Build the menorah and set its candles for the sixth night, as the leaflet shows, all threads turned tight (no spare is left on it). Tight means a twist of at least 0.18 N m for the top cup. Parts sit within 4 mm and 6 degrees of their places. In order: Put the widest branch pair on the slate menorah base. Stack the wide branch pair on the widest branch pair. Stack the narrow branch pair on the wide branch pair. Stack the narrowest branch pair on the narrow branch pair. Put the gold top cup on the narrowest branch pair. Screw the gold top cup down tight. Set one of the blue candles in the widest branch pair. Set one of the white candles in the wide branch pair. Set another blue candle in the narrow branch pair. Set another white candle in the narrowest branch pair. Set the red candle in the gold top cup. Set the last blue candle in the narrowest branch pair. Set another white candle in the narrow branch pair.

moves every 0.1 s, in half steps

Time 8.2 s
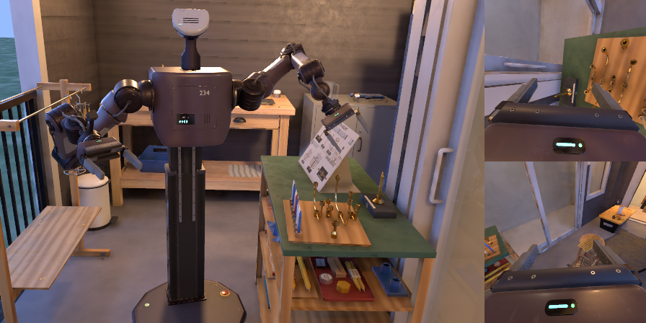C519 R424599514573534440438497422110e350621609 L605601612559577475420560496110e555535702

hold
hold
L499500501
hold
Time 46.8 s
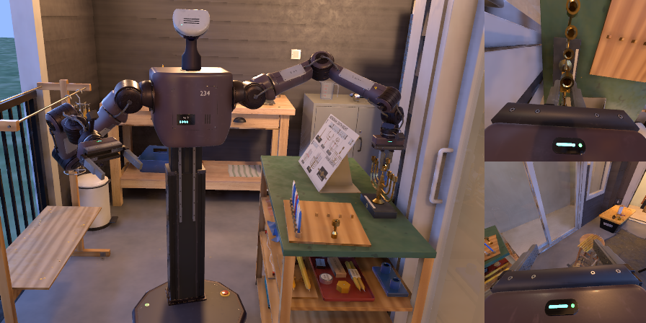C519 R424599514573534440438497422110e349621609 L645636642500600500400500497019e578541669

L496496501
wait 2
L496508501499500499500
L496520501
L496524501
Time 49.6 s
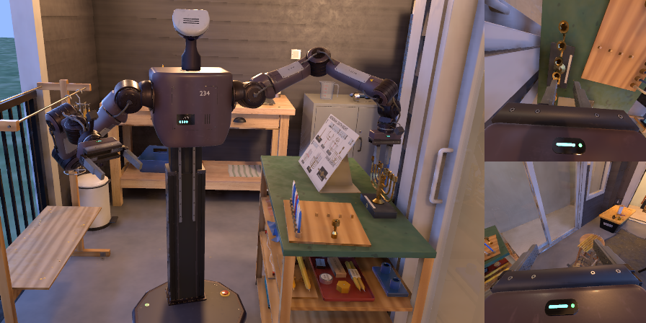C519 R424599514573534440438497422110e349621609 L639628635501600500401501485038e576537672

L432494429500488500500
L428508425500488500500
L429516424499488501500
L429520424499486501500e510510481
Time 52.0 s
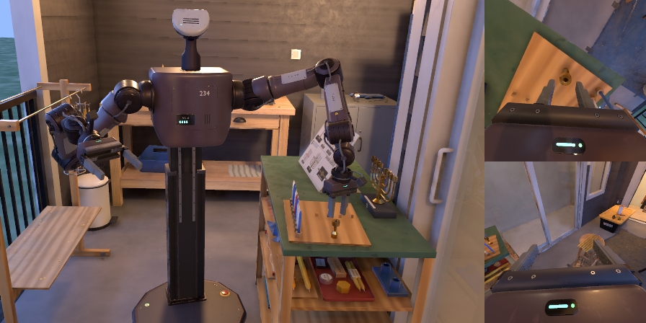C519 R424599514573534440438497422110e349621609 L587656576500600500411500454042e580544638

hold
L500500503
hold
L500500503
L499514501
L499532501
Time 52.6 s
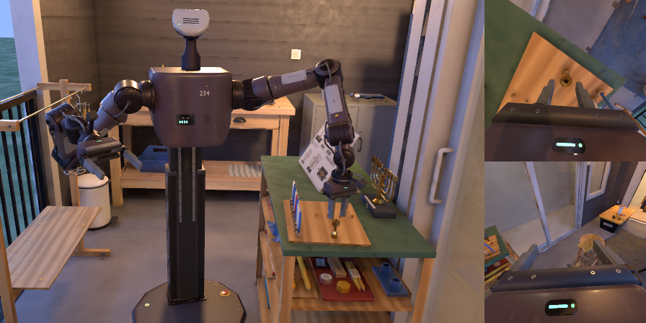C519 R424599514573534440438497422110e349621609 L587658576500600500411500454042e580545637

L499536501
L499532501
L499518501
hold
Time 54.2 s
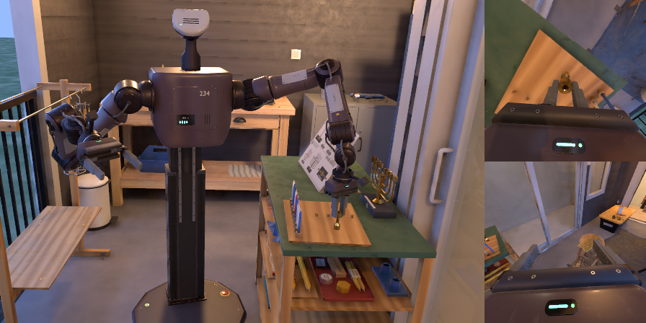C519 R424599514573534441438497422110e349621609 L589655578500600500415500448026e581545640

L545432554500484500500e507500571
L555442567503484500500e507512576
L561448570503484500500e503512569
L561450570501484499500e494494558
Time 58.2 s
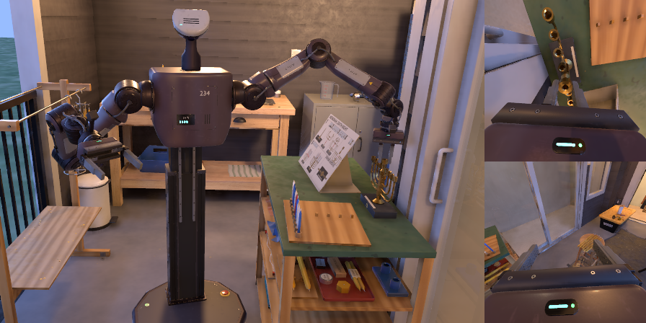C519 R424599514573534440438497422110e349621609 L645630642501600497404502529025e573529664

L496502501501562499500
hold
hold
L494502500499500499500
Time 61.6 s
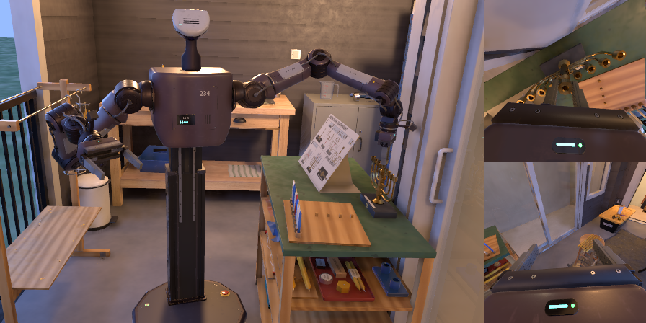C519 R424599514573534440438497422110e349621609 L645630642502600497448499414026e576539672

L497498503503584497500
L497498503504602496500e495478482
L497498503503606497500
L497498503503606497500
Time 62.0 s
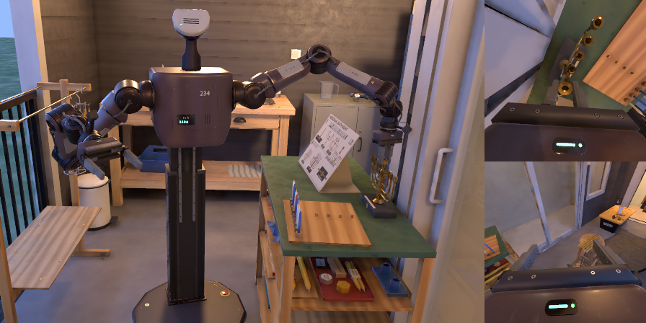C519 R424599514573534440438497422110e349621609 L645630642502600497405501469026e575534669

L497498503503606497500
L496498501503606497500
L496498501501598496500
L496498501500560497500
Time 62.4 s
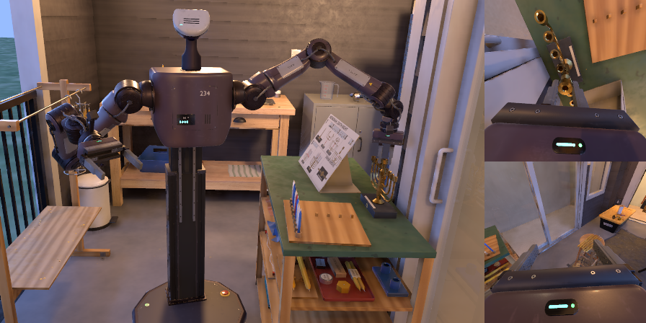C519 R424599514573534440438497422110e349621609 L645630642501600498408502538026e573528663

L496496501501520499500
hold
hold
L496496501500500500512
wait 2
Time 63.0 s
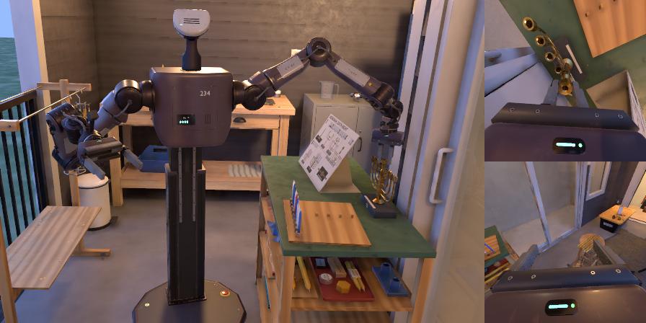C519 R424599514573534440438497422110e349621609 L645630642502600498416503555026e572528662

hold
hold
hold
L499500501500492500500
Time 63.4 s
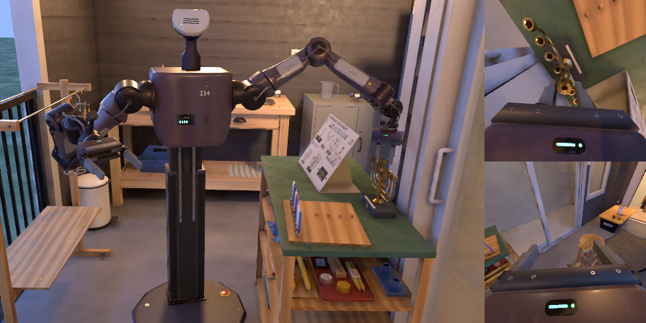C519 R424599514573534440438497422110e349621609 L645630642502600498416503554038e572528662

L499500501499454501500
L497498500497414500500
L496498501499398501500
L497498503497396503500e512530525
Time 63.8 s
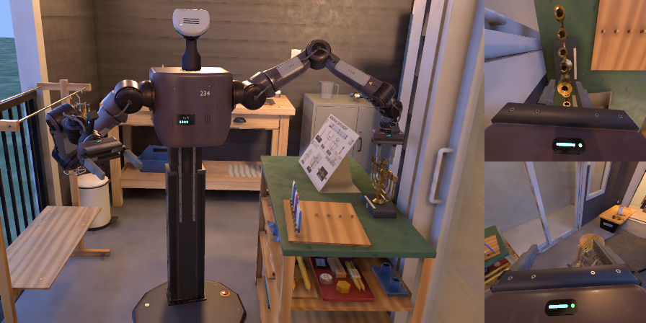C519 R424599514573534440438497422110e349621609 L645630642502600498400502503038e574531666

L499496501497394503500
L497498500497394503500
L497498503499396501500
L496498501499402501500
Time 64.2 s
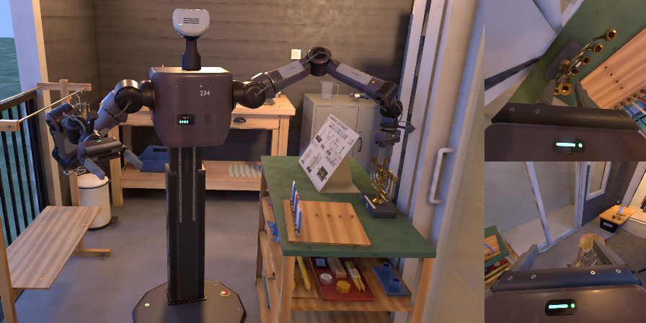C519 R424599514573534440438497422110e349621609 L645630642502600497429500430038e576537671

L496498501499440501500
L497498503500480500500
hold
L497498500500500500482
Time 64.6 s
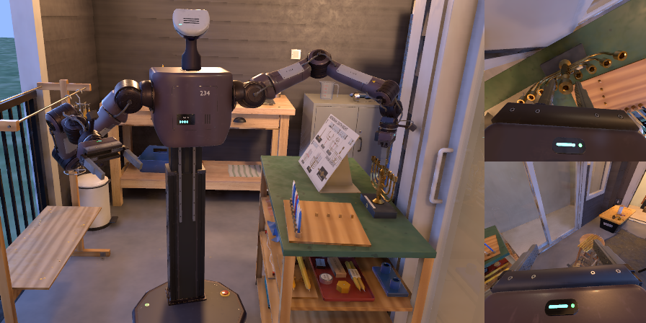C519 R424599514573534440438497422110e349621609 L645630642502600498451499413038e576539673

L497498500
hold
hold
hold
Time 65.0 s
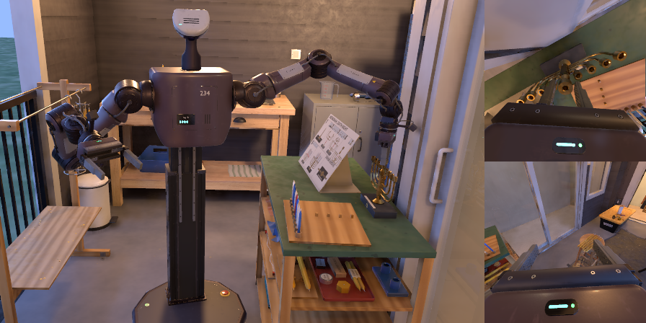C519 R424599514573534440438497422110e349621609 L645630642502600498451499413036e576539672

hold
L497498503500508500500
L497498503501546499500
L497498503503586497500
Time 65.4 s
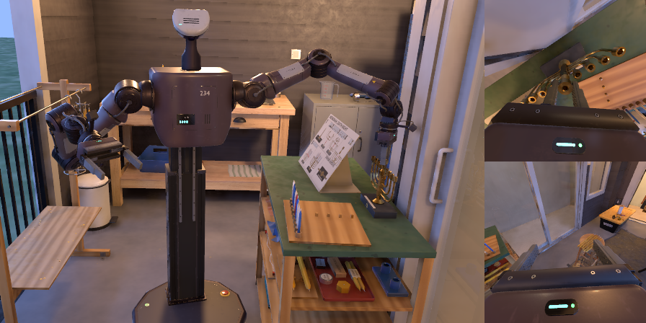C519 R424599514573534440438497422110e349621609 L645630642502600498438499421026e576538672

L497498503503602497500
L497498503503604497500
L497498503503606497500
L497496503503606497500e491478480
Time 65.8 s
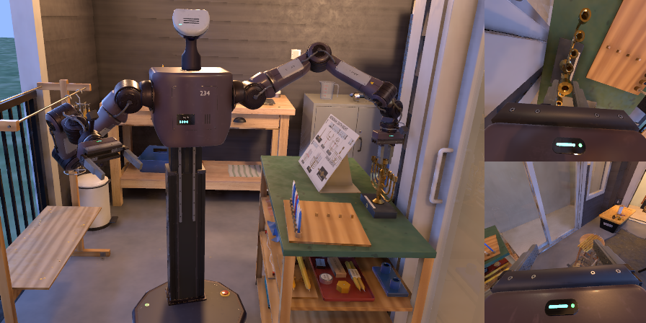C519 R424599514573534440438497422110e349621609 L645630642501600497401501489026e574532667

L496496501501606496500
L496496501501598496500
L496496501503560497500
L496496501501520499500
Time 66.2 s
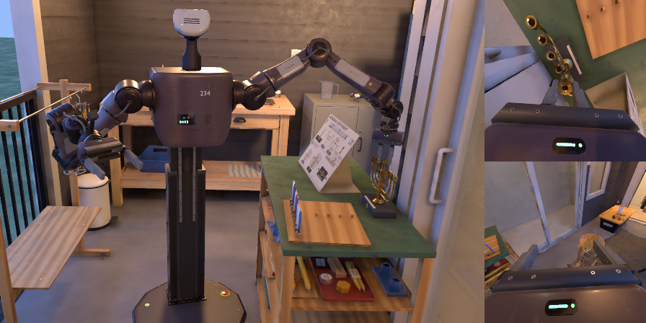C519 R424599514573534440438497422110e349621609 L645630642501600498414503551026e573528663

hold
hold
L496496501499498499512
hold
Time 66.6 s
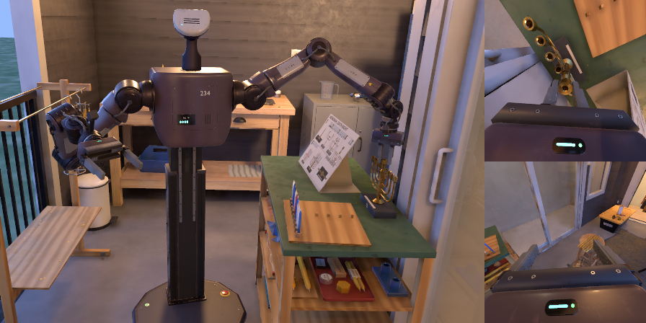C519 R424599514573534440438497422110e349621609 L645630642502600498416503554026e573528663

hold
hold
hold
hold
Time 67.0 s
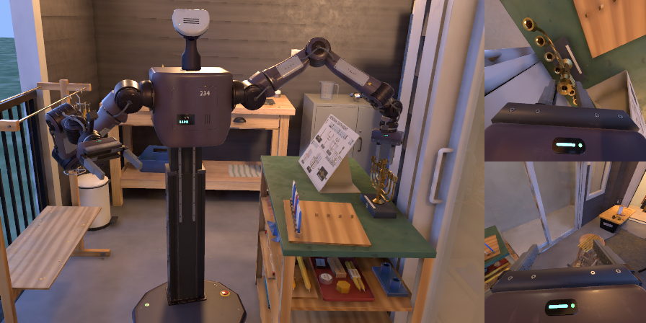C519 R424599514573534440438497422110e349621609 L645630642502600498416503554038e572528663

L499500501500476500500
L499500501499432501500
L499498501497404503500
L497496503497396503500
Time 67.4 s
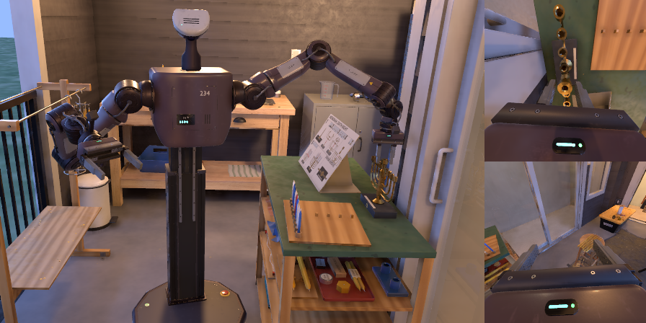C519 R424599514573534440438497422110e349621609 L645630642502600498401502513038e574531666

L497496503499394501500
L496498501499394501500
L497498500497394503500
L497498500497396503500
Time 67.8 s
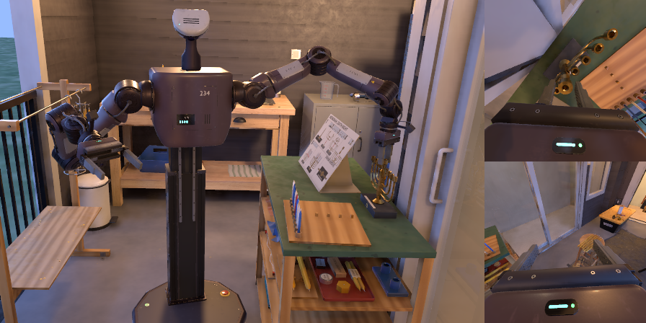C519 R424599514573534440438497422110e349621609 L645630642502600497429499430038e575536671

L499498501499420501500e509528514
L497498503500462500500
L496498501500490500500
hold
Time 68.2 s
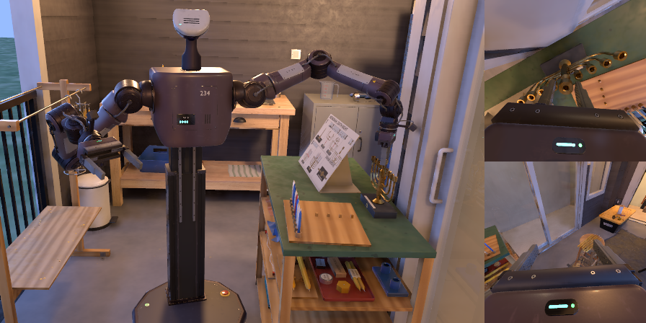C519 R424599514573534440438497422110e349621609 L645630642502600498451499413038e576540673

L497498500500502500482
hold
hold
hold
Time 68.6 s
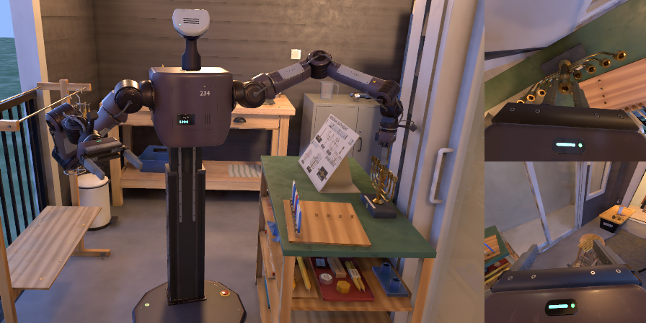C519 R424599514573534440438497422110e349621609 L645630642502600498450499413027e577540673

hold
hold
L497498503501524499500
L497498503501566499500
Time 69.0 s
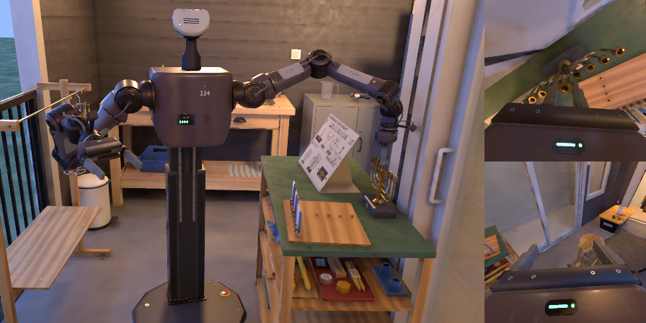C519 R424599514573534440438497422110e349621609 L645630642502600498438499422026e576539672

L497498503503596497500
L497498503501604496500
L497498503503606497500
L497498503503606497500
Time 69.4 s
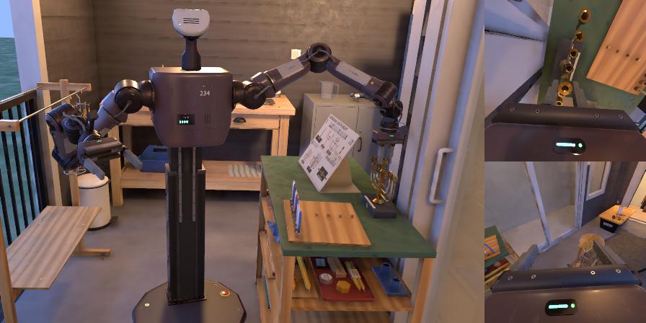C519 R424599514573534440438497422110e349621609 L645630642501600497402501479026e575533668

L497498503503606497500
L497496503503606494500
L496496501501580496500
L496496501501538499500
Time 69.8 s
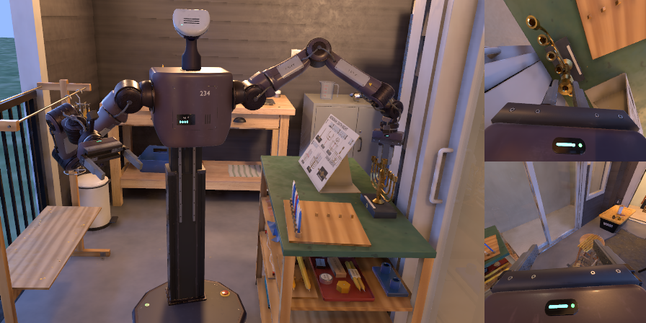C519 R424599514573534440438497422110e349621609 L645630642501600498414502550026e573528663

hold
hold
L494496503499498499512
hold
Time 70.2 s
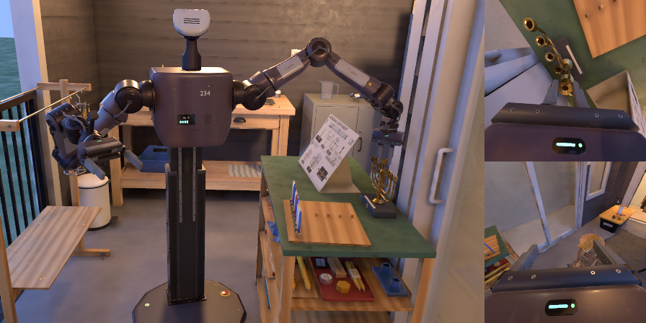C519 R424599514573534440438497422110e349621609 L645630642502600497416503554026e572528663

hold
hold
hold
hold
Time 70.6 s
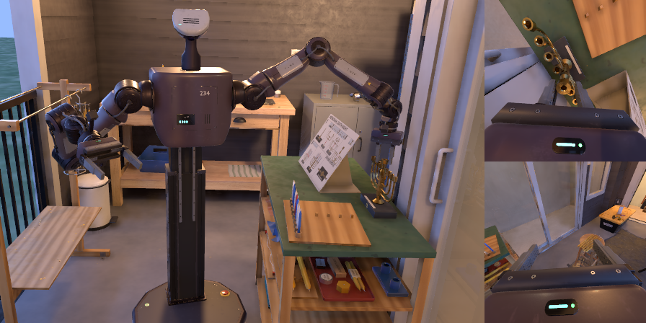C519 R424599514573534440438497422110e349621609 L645630642502600497416503554038e572528663

L500500500500492500500
L500500500500454500500e507516513
L499498501499416501500
L497496503497398503500
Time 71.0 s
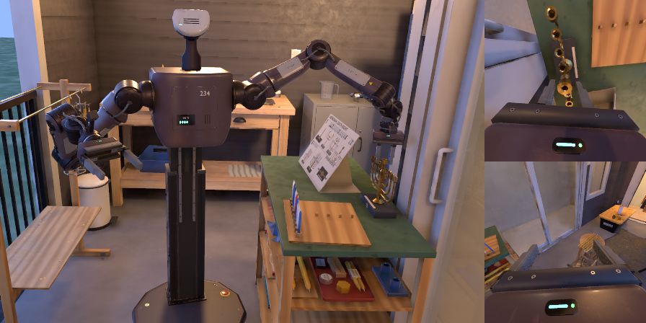C519 R424599514573534440438497422110e349621609 L645630642502600497401502513038e573530666

L497496503497394503500
L497498500499394501500
L497498500499396501500
L497498503497396503500
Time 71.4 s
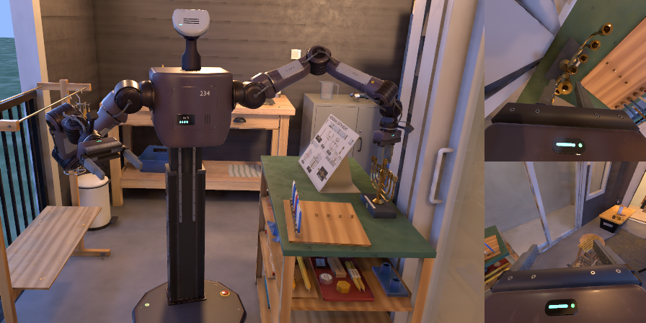C519 R424599514573534440438497422110e349621609 L645630642502600497422500437038e575536671

L499498501497402503500
L499498501499438501500
hold
L496498501
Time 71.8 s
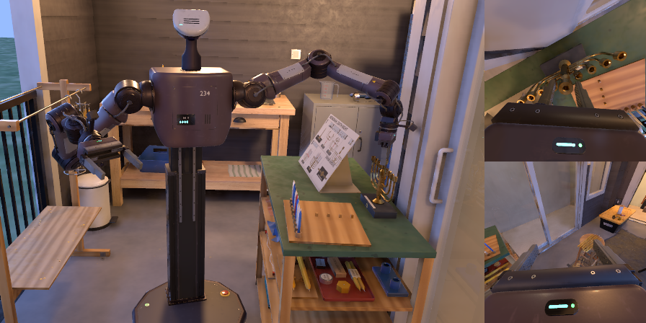C519 R424599514573534440438497422110e349621609 L645630642502600497451499413038e576540673

L496498501500500500482
hold
hold
hold
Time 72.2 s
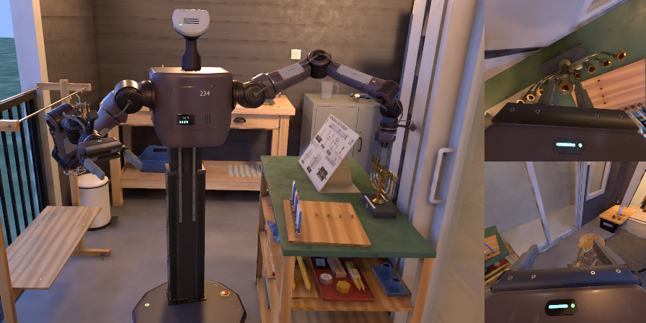C519 R424599514573534440438497422110e349621609 L645630642502600497451499413035e576540673

hold
hold
L497498503501508499500
L497498503501546499500
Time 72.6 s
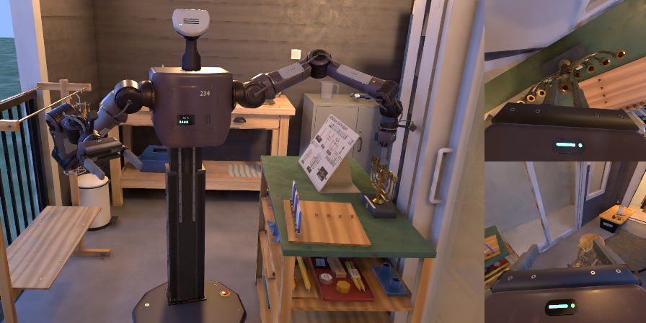C519 R424599514573534440438497422110e349621609 L645630642502600497444499417026e576539673

L497498503503586497500
L497498503503602497500
L497498503503604497500e494478480
L497498503503606497500
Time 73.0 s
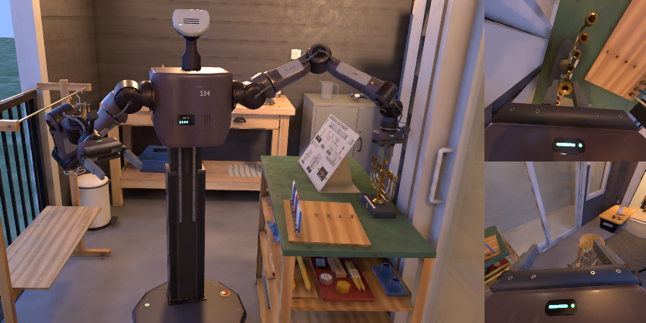C519 R424599514573534440438497422110e349621609 L645630642501600497402501479026e575534669

L496496501503606497500
L496496501503606494500
L496496501501598496500
L496496501501560496500
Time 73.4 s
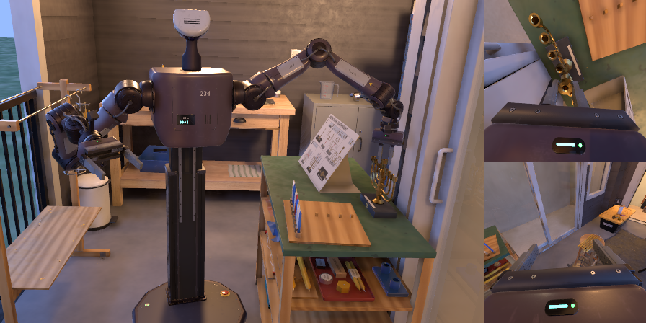C519 R424599514573534440438497422110e349621609 L645630642501600497414502551026e573529664

L496496501501520499500
hold
hold
L496496501499498499512
hold
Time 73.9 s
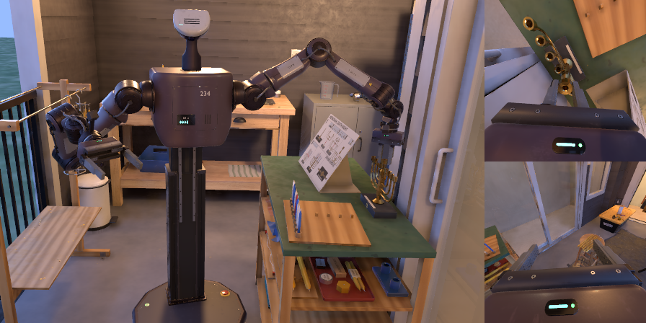C519 R424599514573534440438497422110e349621609 L645630642502600498416502554026e573528663

hold
L496496501
L497498500500492500500
L499500501499456501500
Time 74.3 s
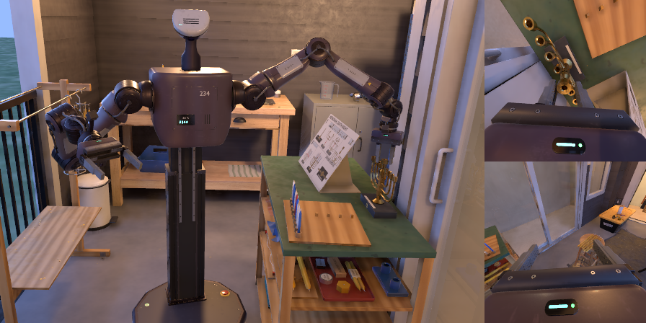C519 R424599514573534440438497422110e349621609 L645630642502600498415503552038e573528663

L499500501499416501500
L499498501499396501500
L499496501499394501500e512532528
L497496503499394501500
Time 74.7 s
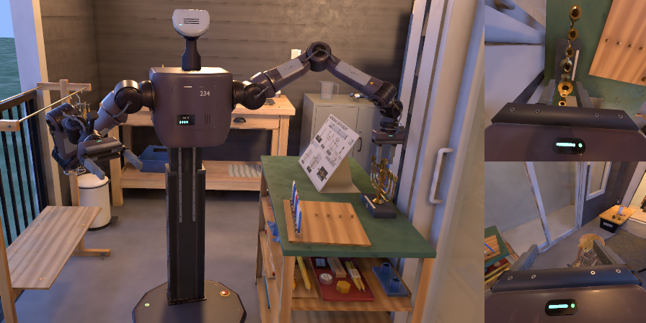C519 R424599514573534440438497422110e349621609 L645630642502600498402502483038e574533668

L496498501497394503500
L497498500497396503500
L499498501499402501500
L497498503500440500500
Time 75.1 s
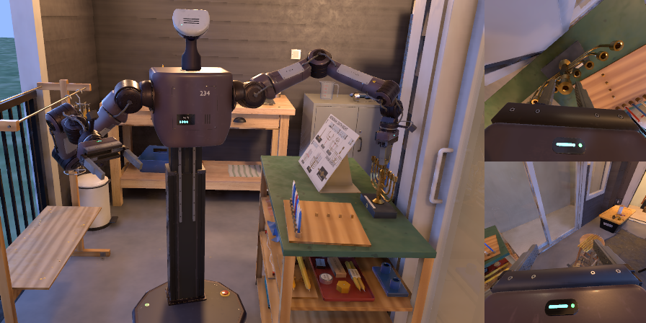C519 R424599514573534440438497422110e349621609 L645630642502600498443499418038e576540672

L496498501500480500500
hold
L497498500500502500482
hold
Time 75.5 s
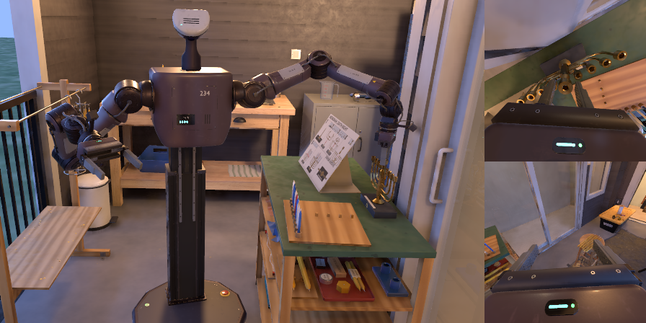C519 R424599514573534440438497422110e349621609 L645630642502600498450499413038e577540673

hold
L497498503
hold
hold
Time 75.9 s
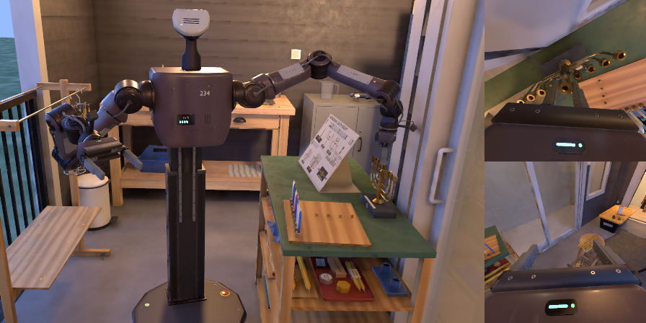C519 R424599514573534440438497422110e349621609 L645630642502600498450499413026e577540673

L497498503499506499493
L497498503500544497504
L497498503501584499500
L497498503503602497500
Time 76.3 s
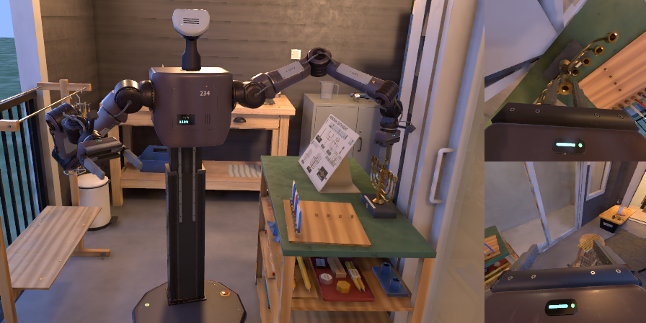C519 R424599514573534440438497422110e349621609 L645630642502600497425499434026e576538671

L497498503503606497500
L497498503503606497500
L497498503504606496500
L497498503503606494500
